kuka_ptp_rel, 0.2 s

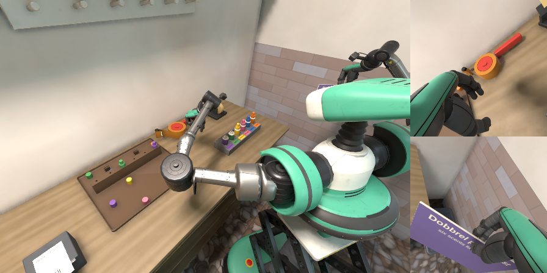R joints 130 87 -73 117 -95 106 -136, 395 -394 343, 0 0 -100, 94 -33 0, 0, tips 15 39 124, 24 52 125, 6 53 126, -10 43 56, -22 42 51. L joints 93 69 -69 114 60 -91 67, 534 314 170, 0 -1 -100, -89 -45 1, 42, tips 15 -18 124, 24 -75 125, 6 -75 125, -10 -40 66, -21 -39 60. Torso joints 211. Base. Camera -177 538 717, 72 -27 -63, -34 -94 2

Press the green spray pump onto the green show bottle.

L: PTP_REL {A1 -1.28, A2 5.35, A3 1.31, A4 -1.81, A5 0.81, A6 2.18, A7 -3.54}
L: GRIP(41.5)
